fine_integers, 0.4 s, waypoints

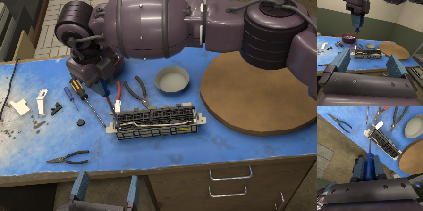R 789 -110 260, 1 -1 -100, 11 -99 1, 23. L 609 37 235, 55 -84 -1, -84 -55 0, 94. Camera 329 103 801, 47 -37 -80, -73 -67 -11
78894,-11029,26026,31242,1657,150,2268,60867,3737,23496,16287,-8807,16200,9387

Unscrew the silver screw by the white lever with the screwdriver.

79058,-11181,25530,27543,15070,9,0,60926,3715,23483,16279,-8811,16191,9387
